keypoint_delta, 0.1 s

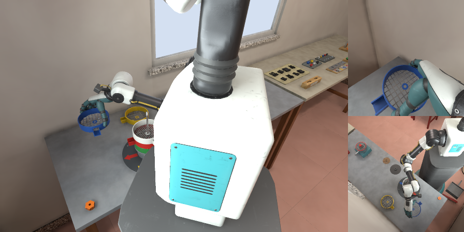R -327 614 725, -23 91 -35, -84 0 55, 96, tips 16 -22 117, 21 119 116, 4 118 119, -12 115 117, -28 109 99. Base. Camera 790, 2 63 78, 100 -3 0

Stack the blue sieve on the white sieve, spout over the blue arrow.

R498484493524501510505501475t497507502i499492503m501491502r501492503l500500500 B500500500
